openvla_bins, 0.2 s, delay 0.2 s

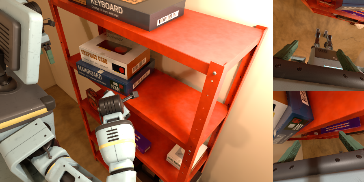R -78 58 852, 2 3 100, 66 75 -4, 110. L -434 -165 927, 1 75 66, 71 46 -53, 110. Camera 1822, -1 -75 -66

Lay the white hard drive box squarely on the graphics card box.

148 166 137 152 130 158 255 128 128 128 128 128 128 255
